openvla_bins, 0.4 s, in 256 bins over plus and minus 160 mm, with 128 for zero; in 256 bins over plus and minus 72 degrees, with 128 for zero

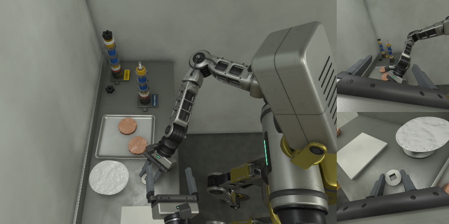R -79 249 927, -50 84 23, -75 -55 37, 42. L 3 166 686, -14 -79 60, 91 14 40, 110. Base. Camera 930, 0 -55 -84

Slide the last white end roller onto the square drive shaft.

138 84 109 128 132 134 75 128 128 128 128 128 128 255 128 128 128
